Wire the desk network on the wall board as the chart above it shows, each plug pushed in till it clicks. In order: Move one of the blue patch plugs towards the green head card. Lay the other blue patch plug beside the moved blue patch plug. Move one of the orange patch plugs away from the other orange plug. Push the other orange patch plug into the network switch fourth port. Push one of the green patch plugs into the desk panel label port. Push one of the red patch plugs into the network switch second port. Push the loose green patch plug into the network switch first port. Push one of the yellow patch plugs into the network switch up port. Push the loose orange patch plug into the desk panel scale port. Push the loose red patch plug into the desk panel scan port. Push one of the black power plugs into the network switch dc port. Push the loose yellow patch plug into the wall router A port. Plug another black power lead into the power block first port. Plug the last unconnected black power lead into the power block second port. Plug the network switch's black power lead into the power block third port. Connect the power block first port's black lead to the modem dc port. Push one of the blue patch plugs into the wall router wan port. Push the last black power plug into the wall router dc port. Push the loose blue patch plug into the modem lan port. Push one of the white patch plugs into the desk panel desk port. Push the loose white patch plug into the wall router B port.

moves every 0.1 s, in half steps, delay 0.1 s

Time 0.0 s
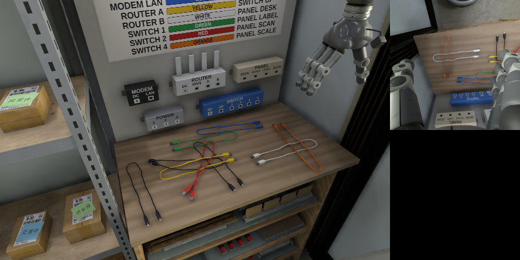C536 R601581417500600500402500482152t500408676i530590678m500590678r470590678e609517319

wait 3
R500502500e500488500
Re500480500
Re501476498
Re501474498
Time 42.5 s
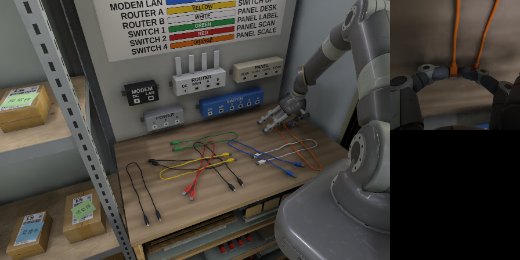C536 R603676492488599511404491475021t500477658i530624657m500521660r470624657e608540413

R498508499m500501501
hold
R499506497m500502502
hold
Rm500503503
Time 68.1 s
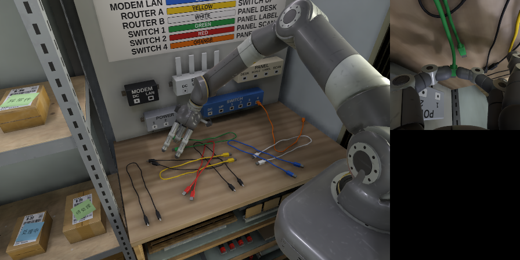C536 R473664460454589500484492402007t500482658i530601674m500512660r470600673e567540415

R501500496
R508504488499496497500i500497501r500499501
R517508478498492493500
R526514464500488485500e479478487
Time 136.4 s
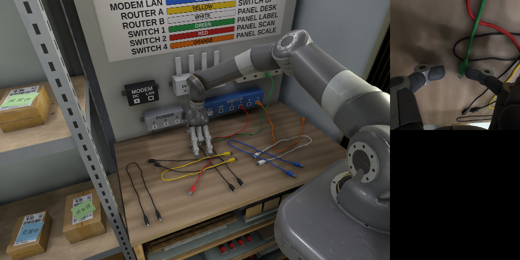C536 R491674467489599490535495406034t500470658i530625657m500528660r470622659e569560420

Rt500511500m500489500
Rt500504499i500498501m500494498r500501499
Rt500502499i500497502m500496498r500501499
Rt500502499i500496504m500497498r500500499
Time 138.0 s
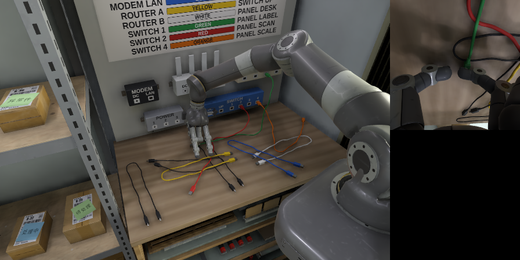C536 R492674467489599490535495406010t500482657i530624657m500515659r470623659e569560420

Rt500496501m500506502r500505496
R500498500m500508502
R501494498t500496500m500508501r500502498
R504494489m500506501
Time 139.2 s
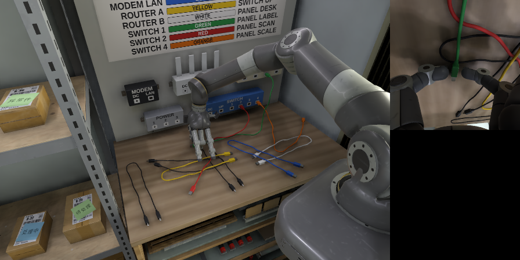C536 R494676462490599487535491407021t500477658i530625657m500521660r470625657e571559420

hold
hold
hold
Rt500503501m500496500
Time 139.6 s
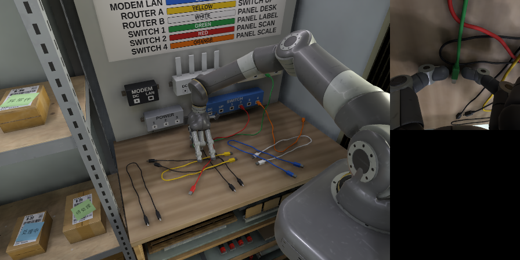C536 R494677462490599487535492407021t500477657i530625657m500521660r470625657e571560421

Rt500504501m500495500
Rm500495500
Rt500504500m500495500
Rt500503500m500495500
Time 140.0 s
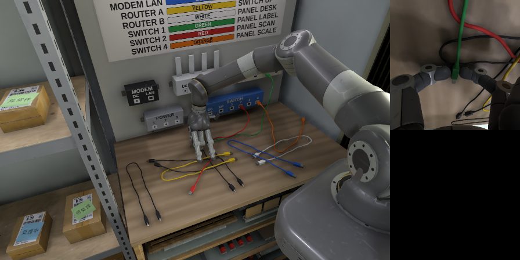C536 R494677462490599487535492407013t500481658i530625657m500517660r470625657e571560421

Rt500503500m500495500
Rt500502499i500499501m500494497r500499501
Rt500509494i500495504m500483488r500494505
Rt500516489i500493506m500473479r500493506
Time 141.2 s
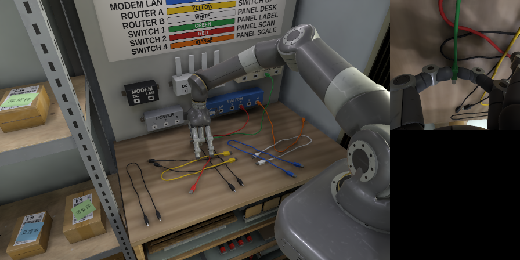C536 R494671462490599487535492407005t500484656i530607670m500513659r470605671e572557420

hold
hold
hold
R509500499498500499500
R520500498494500498500
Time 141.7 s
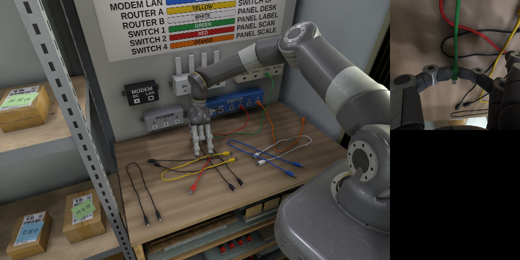C536 R494669462490599487535491407005t500484656i530600675m500513660r470598675e572555420

R537500497489502496500
R547502496486502498500
R540502498488500498500
R530502497490500497500e518516503
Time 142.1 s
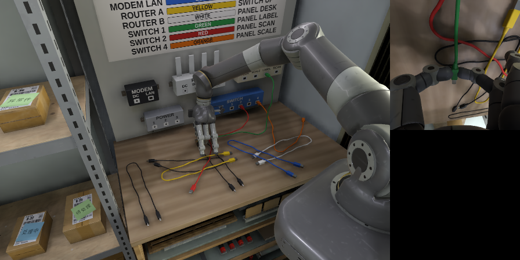C536 R501669461491598480534484407005t500484656i530600675m500513660r470598676e576556420

R526502496490500497500e531538508
R523504493490500497500e546562508
R522504496492500498500e553584506
R518500502496502499500e539564504
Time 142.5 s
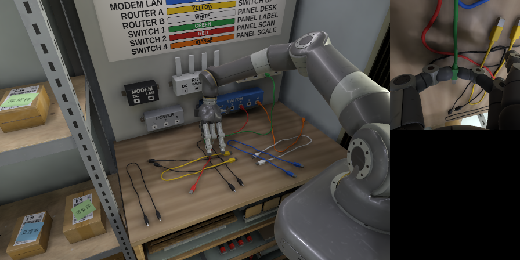C536 R507670459493596473534477409005t500484656i530600675m500513660r470598676e583564422

Re515522500
R502500501
R498500499
hold
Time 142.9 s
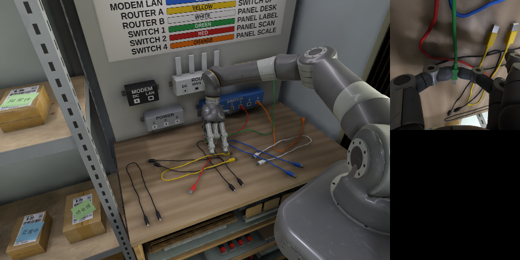C536 R510670460493596471533475409005t500484656i530600675m500513660r470598676e588572422

hold
R506500500499502497500
R515502498497506497500
R528506496495510496500
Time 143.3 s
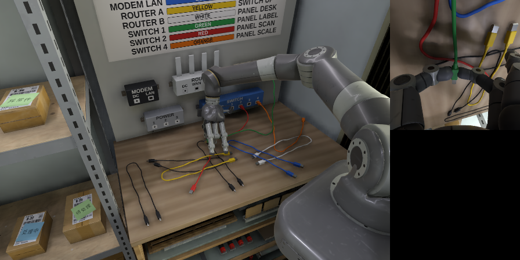C536 R510670460494596471532475409005t500484656i530600675m500513660r470598676e588571422

R541508496494512494500
R543510497494512494500
R539514497493512496500
R528516496495510496500
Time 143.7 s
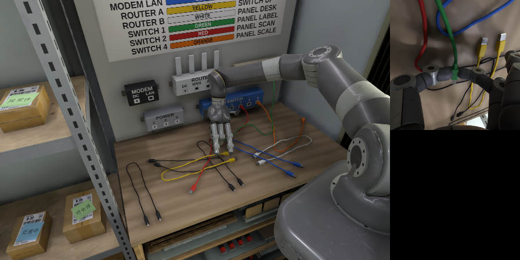C536 R518672459495595468523470408005t500484656i530600675m500513660r470598676e592571422

R517514499
R507510498
R503508499
R500504500
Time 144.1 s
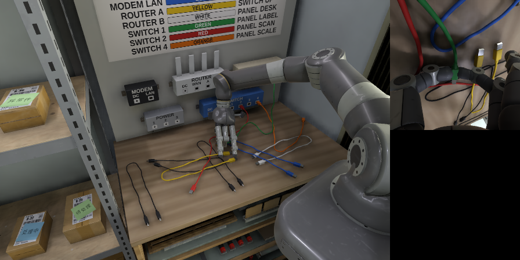C536 R522675458495594466519467407005t500484656i530600675m500513660r470598676e595573421

hold
hold
hold
R500500500500502500500t500516490i500503498m500471480r500503498
Rt500505496i500512493m500487491r500512493
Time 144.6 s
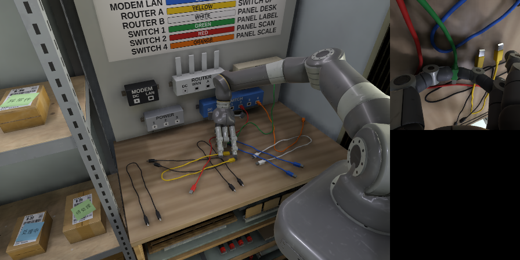C536 R522675458495594466519467407005t500484656i530600675m500513660r470598676e595573421

Rt500491502i500519487m500507499r500520487
Rt500486503m500514500
Rt500485504i500510492m500517501r500513490
Rt500486503i500509492m500512501r500510492
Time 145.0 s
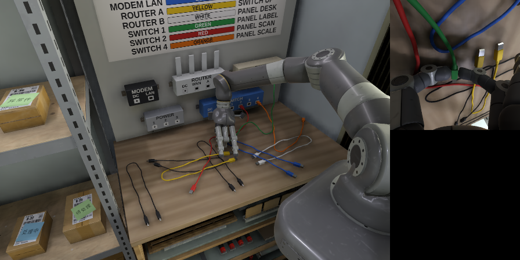C536 R522675458494594466518467407015t500479657i530615665m500518659r470615665e595573421

Rt500489502m500504501
Rt500491501
Rt500493501m500499500
Rt500494501m500499500
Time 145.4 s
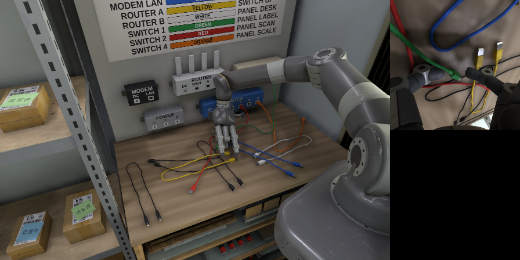C536 R522674458494594467518468407036t500469658i530624657m500529660r470625657e595573421

R501508503504500501500t500495501e513508500
R501512504518500503500e540504494
R503512503527500506500t500497501e551492491
R502508501531500510500e554488489
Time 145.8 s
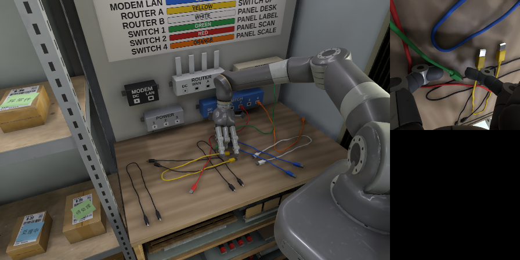C536 R522675459493596474518475405037t500467658i530624657m500528660r470625657e600573421

R500504500523500507500t500499501e547492492
R500502500511500504500t500501501
R499500502t500503500
Rt500504500
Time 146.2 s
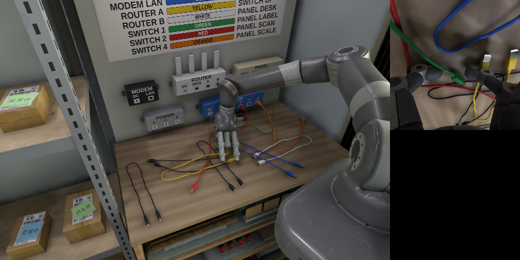C536 R522677459488599491519493402038t500466658i530624657m500528660r470625657e608571419

Rt500504500
hold
hold
hold
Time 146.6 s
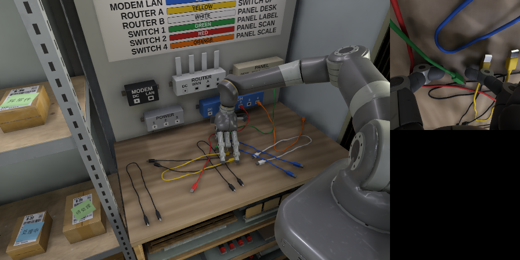C536 R522676459488599490519493402034t500470658i530624657m500528660r470625657e608571419

hold
hold
hold
hold
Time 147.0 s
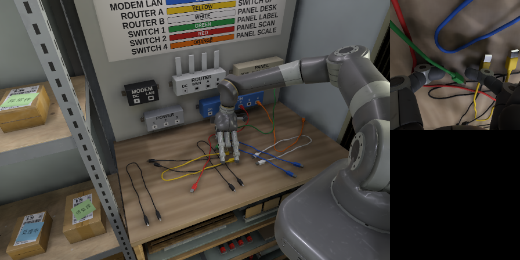C536 R522676459488599490519493402034t500471658i530624657m500528660r470625657e608571419

hold
hold
R499500502t500493500m500507500
R496498505m500508500
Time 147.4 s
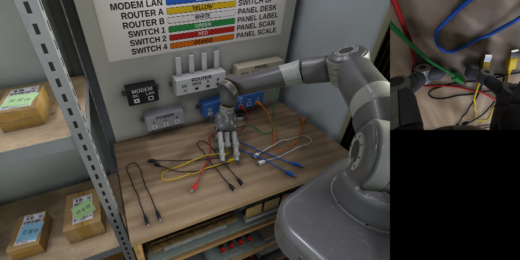C536 R522676459488599490519493402034t500471658i530624657m500528660r470625657e608571419

R493494510m500506500
R490492513m500502500
R488492517
R485490521
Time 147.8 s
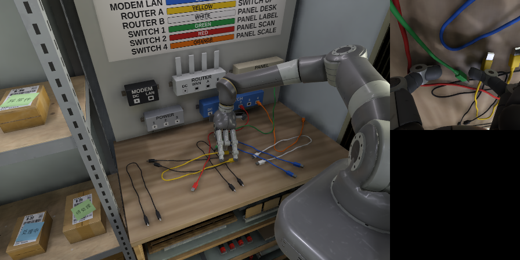C536 R521675461488599490519493402047t500465658i530624657m500534660r470625657e606570419

R481488521
R482486517
R484476512
R488466505
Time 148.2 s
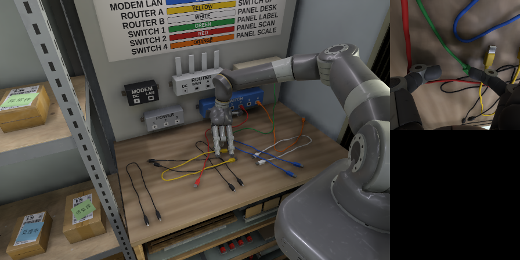C536 R517673466488599490519493402047t500464658i530624657m500534660r470625657e601570420

R492460491e507484498
R497458482e514480496
R502468482
R502478486
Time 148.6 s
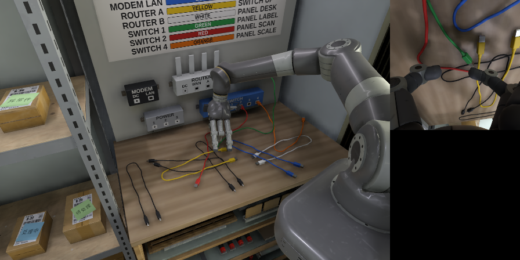C536 R515664465488599491519493402047t500464658i530624657m500534660r470625657e602565420

hold
R499498497
hold
hold
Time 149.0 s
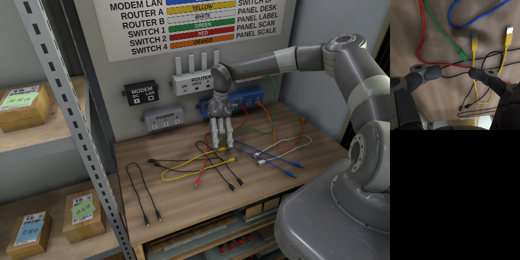C536 R516662463488599491519493402047t500464658i530624657m500534660r470625657e603563419

Rt500503500m500496500
Rt500511500m500488500
Rm500488500
Rt500512500m500489500
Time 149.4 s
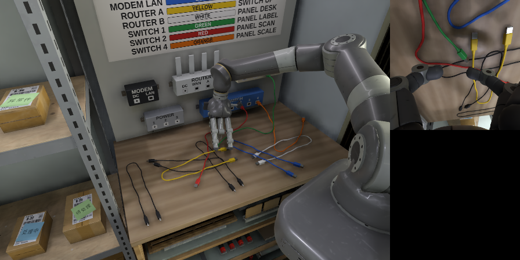C536 R515662463488599490519493402035t500469658i530624657m500528660r470625657e603563419

Rt500505498i500498502m500493497r500498501
Rt500499500i500501500m500497500r500500499
Rt500501500r500501499
Rt500502500
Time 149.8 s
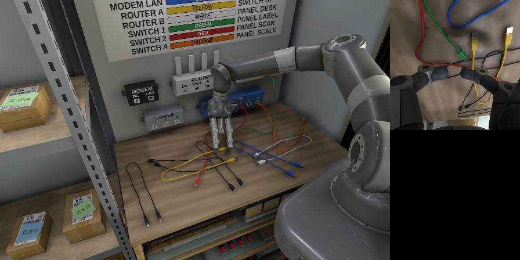C536 R515662463488599490519493402021t500475658i530625657m500520659r470623658e603563419

Rt500503498i500498501m500494498r500499501
Rt500510494i500495504m500483491r500493506
R501500498t500503499i500499501m500496498r500499501
R504504493500496500500t500500502i500502498m500506503r500502498
